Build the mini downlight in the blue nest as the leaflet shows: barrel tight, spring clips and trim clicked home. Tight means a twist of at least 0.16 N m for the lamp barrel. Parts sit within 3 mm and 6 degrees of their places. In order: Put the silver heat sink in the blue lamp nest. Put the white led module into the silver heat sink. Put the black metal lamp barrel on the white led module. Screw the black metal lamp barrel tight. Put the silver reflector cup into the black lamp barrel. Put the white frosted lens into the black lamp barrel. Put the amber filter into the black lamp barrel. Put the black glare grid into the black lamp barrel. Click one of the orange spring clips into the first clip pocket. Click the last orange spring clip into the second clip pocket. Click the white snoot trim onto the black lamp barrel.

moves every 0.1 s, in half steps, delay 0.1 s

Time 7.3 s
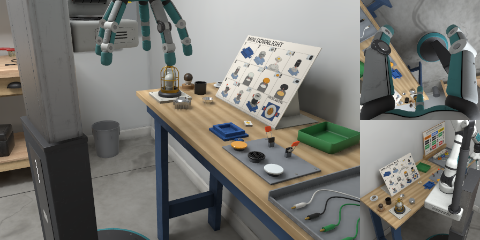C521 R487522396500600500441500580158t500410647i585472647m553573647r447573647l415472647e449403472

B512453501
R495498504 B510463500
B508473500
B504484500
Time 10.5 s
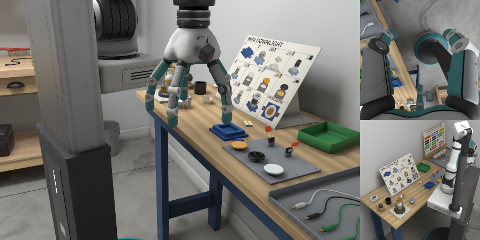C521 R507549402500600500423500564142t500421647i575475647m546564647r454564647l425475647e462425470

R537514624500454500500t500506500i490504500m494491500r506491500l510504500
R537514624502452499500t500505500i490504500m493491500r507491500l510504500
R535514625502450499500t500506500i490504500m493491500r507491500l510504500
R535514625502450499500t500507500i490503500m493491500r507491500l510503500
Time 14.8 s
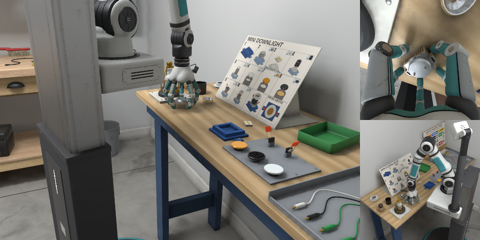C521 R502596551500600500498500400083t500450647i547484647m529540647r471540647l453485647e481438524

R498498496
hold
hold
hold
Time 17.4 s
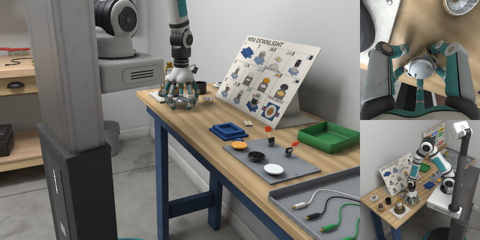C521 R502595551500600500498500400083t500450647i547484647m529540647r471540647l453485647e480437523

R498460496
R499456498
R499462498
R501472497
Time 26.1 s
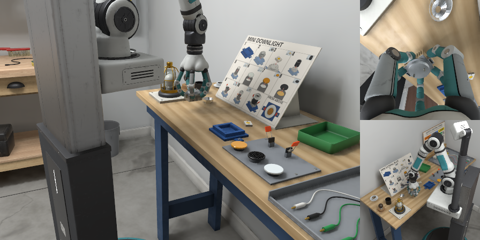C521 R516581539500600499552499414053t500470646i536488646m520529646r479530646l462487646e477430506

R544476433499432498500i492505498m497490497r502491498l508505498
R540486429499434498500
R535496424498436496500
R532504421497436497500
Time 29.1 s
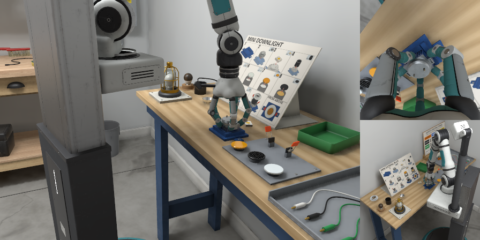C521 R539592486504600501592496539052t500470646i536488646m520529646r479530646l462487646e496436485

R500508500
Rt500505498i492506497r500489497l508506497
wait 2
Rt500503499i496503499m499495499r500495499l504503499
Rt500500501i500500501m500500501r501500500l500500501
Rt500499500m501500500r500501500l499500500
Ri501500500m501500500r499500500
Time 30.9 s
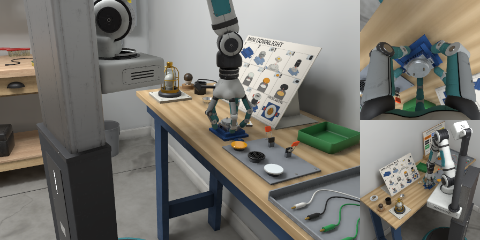C521 R539590486504600501592496539073t500455646i546485646m526536646r474536646l448483647e493434485

R495450498i497501500l507502499
R497460499i498501500l506502499
R500474500l505501500
hold
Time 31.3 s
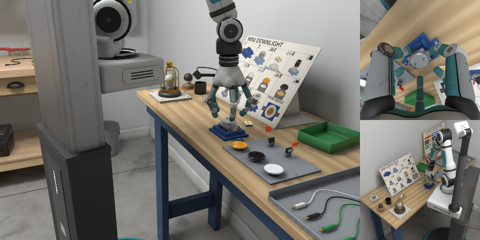C521 R538581486505600501592495539072t500455646i543486646m526536646r474535646l454485646e484430485

Rl503501500
R499500498l502501500
hold
hold
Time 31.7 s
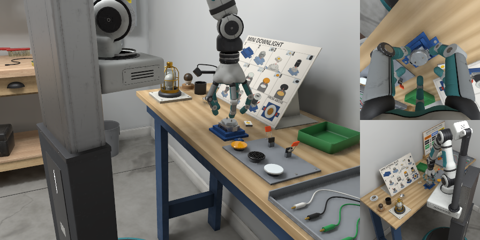C521 R538580486504600501592496539072t500455646i542486646m526536646r474535646l458486646e484430485

Rt500500501r500500501
Rt500494502i510497503m504505502r496505502l490497503
Rt500480504i532489502m513517504r487517504l468489502
Rt500466502i550484495m520528502r480528502l450484495
Rt500463498i552483486m520528499r480528499l448483486
Ri540487481m516522496r484522496l460487482
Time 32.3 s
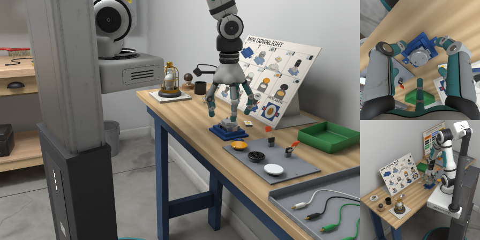C521 R538580486504600501592496539125t500429650i581474648m541556650r459556651l419474647e484430485

Rt500487497l481494488
Ri511496491l489497491
hold
hold
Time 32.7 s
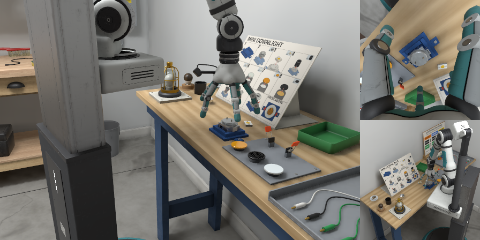C521 R538580486504600501592496539158t500409646i611464630m553573647r447573647l390464631e484430485

R506494508500502500500t500505500m499498500r501499500
R516490521t500509500m497496500r503496500
R534488535499506503500t500511500m495493500r505493500
R550490545499510507500t500511500m494492500r506492500
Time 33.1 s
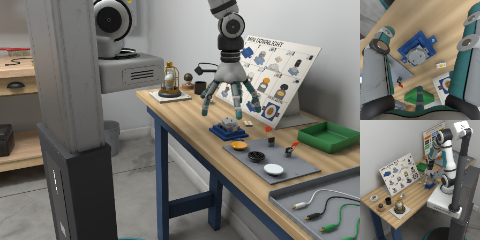C521 R541579489504600501593496538155t500416647i613463629m550569647r449570647l388464629e485430487

R569498554501508506500t500508500m494492500r506492500
R576514555500506504500t500506500m494492500r506492500
R563536546t500504500m494491500r506491500
R544552533t500505500m493491500r506491500
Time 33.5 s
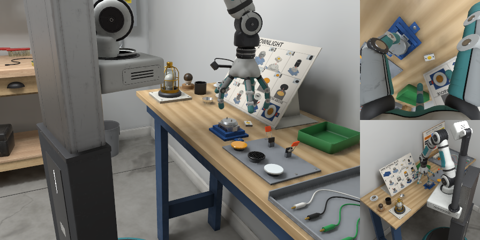C521 R555580500500600499595500532130t500427647i613463629m543559647r457559647l387464629e498437492

R523550516502500499500t500506500m493491500r506491500
R509540505t500507500m493491500r506491500
R500522500t500507500m494491500r507491500
Rt500508500m493491500r507491500
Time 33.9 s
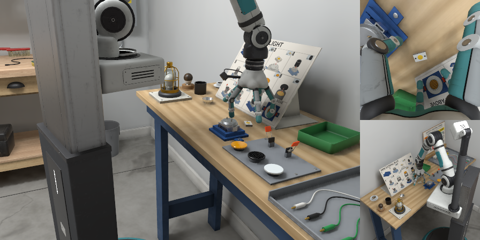C521 R560591504499600500595501532108t500434647i613463629m535548647r464549647l387464629e506443494

Rt500508500m493491500r507491500
R499498498t500508500m493490498r507491499
Rt500508500m493490494r507491495
Rt500509499m493490490r507491491
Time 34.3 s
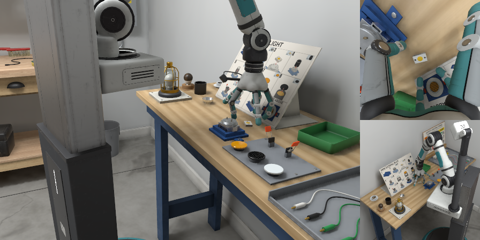C521 R560591504500600500595500532083t500444647i613463629m526537646r473538646l387464629e506443494

Rt500510500m494491489r506491489
Rt500511496m497496494r506492490
Rt500511492m498497495r503496494
Rt500511489m498497498r502497498
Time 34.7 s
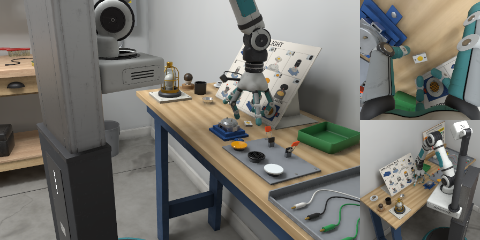C521 R560591504500600500595500532056t500457644i613463629m520527635r481526634l387464629e506442494

Rt500510490r501498499
Rt500504495
Rt500502497
Rt500501499
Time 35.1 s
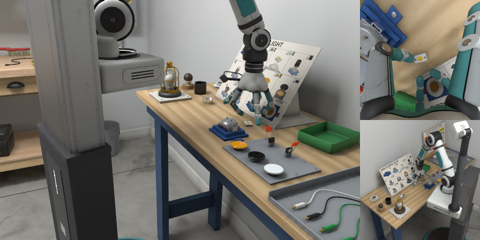C521 R560591504500600500595500532046t500468634i613463629m518524633r482524632l387464629e506442494

Rt500500501m499499499
Rt500501501i498501502m498497498r502497499l503501503
Rt500501499i500501500m500500499r500500501l500499500
Rm500499500r501499500l500499500
Rt500501499i501500499m501502501r499501500l499499499
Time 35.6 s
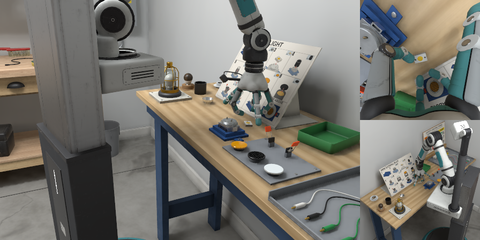C521 R560591504500600500595500532043t500469633i612464630m517523632r483523633l388463630e506442494

R499508498m501501501
R499524498500498500500
R499536498
R499538498
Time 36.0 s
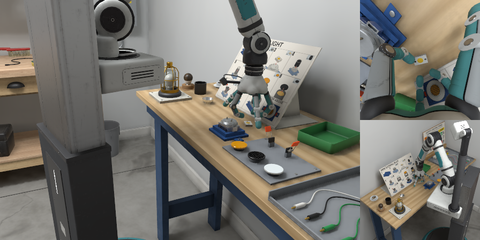C521 R560596504499600500594501533044t500470632i613464629m518524633r482524632l387463629e509445495

R499532498
R497526499
R497516499
R497506499
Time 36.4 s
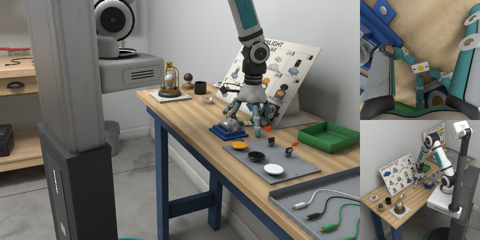C521 R560601504500600500594500533044t500470632i613464629m518524632r482524632l387463629e513449495

Rt500498500
Rt500501500i499500501m499499500r501499500l501501501
Rt500503499i494502505m497497499r503497499l504502503
Rl507502506
Rt500503499i494502505m497497499r503497499l506502505
Rt500503499i494502505m498497499l506502505
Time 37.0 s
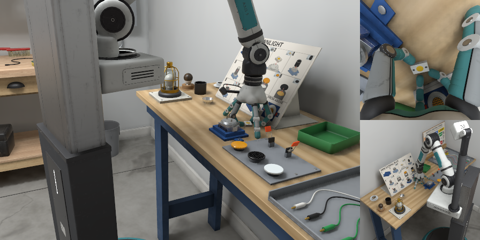C521 R560602504500600500594500533038t500472631i609465633m515521631r485521631l391465632e513449496

Rr501498500l506502505
Ri494502505m499498500l506502505
Rt500501500i494502505l506502505
Ri494502505r501499500
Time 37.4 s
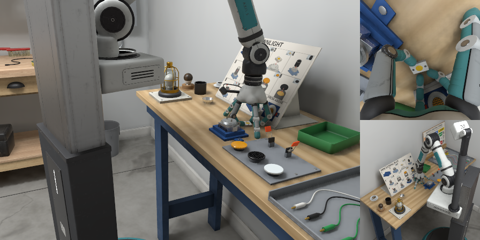C521 R560602504499600500594501533032t500475630i608465634m514519631r486519631l392465634e513449496

Rt500501500m499499500r501499500l506502505
Rt500501500r501498500
Rt500502500m499499500
Ri495501504m499499500r501499500
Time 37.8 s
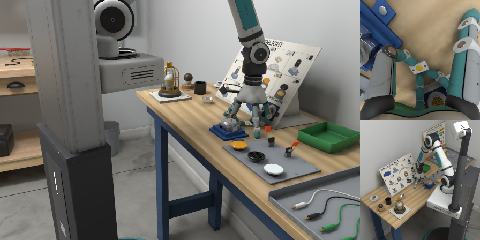C521 R560601504499600500594501533030t500476631i607466635m513518631r487518631l393465634e513449496

Rr501499500
Rt500501500m499498500
Rt500501500r501499500
Rr501499500
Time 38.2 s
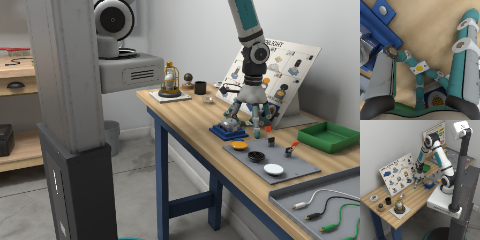C521 R560601504499600500594501533027t500477631i607466635m512517631r488517631l393465635e513449496

Rt500502500r501499500
hold
Rm499498500r501499500
hold
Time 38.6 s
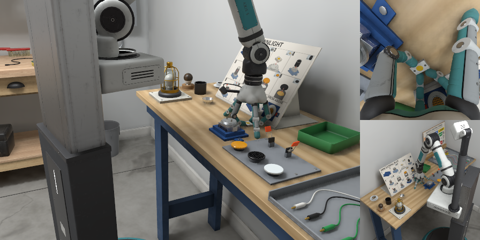C521 R560601504499600500594501533025t500478631i607466635m512516631r489516631l393466635e513449496

Rt500502500
Rm499498499r501499500
Rm498498499
R499500498t500502499r501498499
R499490498m498497498
R497474497501498497500t500503499
R484452490501496497500
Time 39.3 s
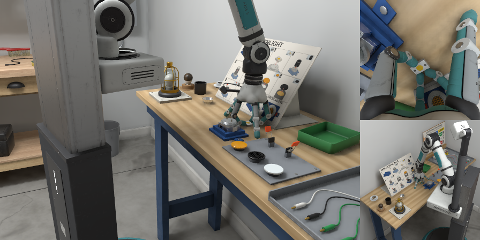C521 R560600504499600500594501533024t500479632i604466637m510516632r489516632l397467638e511447495

R472434478500494500500
R450426459500492500500
R434432442498492501500
R430454435498494501500
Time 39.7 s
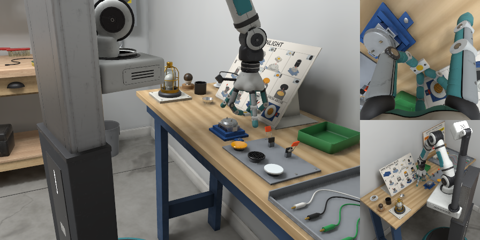C521 R552586497500600500593500538023t500479632i602467638m510516632r490516632l398467639e496436490

R437482439
R455504455t500503498m500497499
R474514472
R489510485
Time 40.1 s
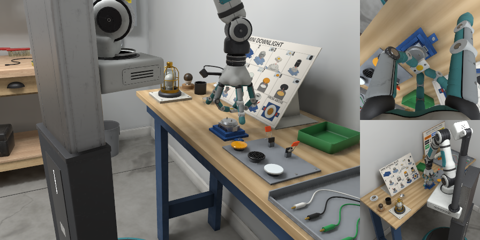C521 R541583486500600500592500539023t500479632i602467638m510516632r490516632l398467639e490432485

hold
hold
R498500501r499497499
R500508500501502497500
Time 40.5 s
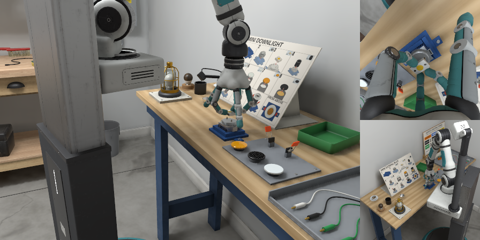C521 R540584485500600499592500539023t500479632i602467638m511516632r490516632l398467639e491433485

R502516499504506494500
R501520497
R499518498502502499500
R499514498
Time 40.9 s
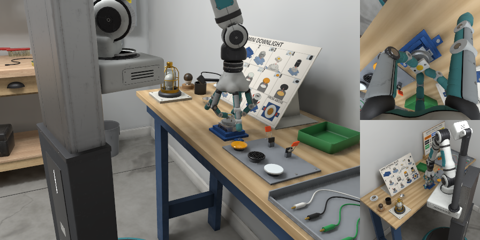C521 R541588485502600501593497537023t500479632i602467638m511516632r489516632l398467639e494434485

R499512498
R500508500
hold
hold
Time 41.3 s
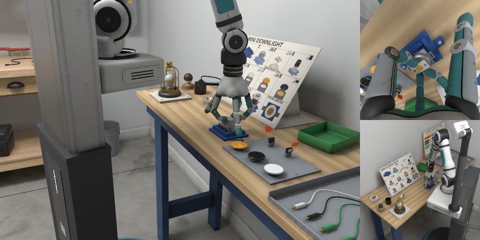C521 R541590485502600501593497537023t500479631i602467638m511515632r489515632l398467639e496435485

Rt500502499r500498500
Rt500501500m500499500r500499500
Rt500499500m500501500r500501500
Rm501501500r499501500
Rt500499500
Rt500499500m501501500r499501500
Rt500497500m502503500r498503500
Rt500496500m502503500r498503500
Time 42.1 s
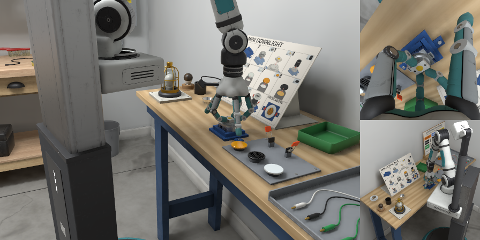C521 R541590485502600501593497537027t500477632i602467638m511516632r488517632l398467639e496435485

hold
Rt500499500
R497496499
R497480499
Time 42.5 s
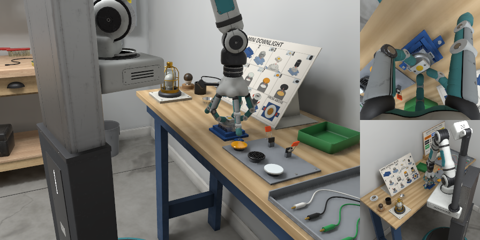C521 R541590485502600501593497537033t500474631i602467638m513519632r486519632l398467639e496435485

R497464499i504499497m501502500r499501500l496499497
R497458499t500501501i506498495m502502501l495498496
R497462499t500500501i508497493l492497493
R499476498i507498494r499501501l493497494
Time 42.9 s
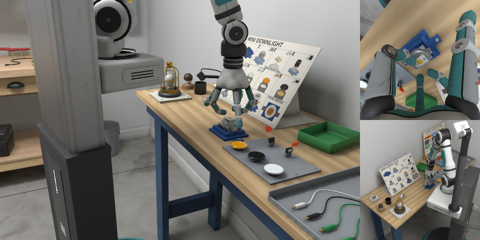C521 R540582485503600501593497537035t500474632i606465635m515521632r486520632l394465635e488431485

R499492498i506498494l496499497
Ri504499496l496499496
Ri503499497l497499497
Ri504499496
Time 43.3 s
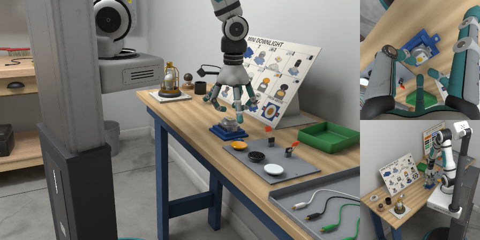C521 R540581485502600501593497537036t500474632i609464632m515521633r485521633l391464632e487431485

Rt500492506i501500499m505506506r495506506l500500499
Rt500477514i491503506m516522515r484522515l509503507
Rt500456516i482506512m527537516r473537516l518506512
Rt500451508i480506511m531543507r469543507l520506511
Rt500464501i487504506m523531499r477531499l513504506
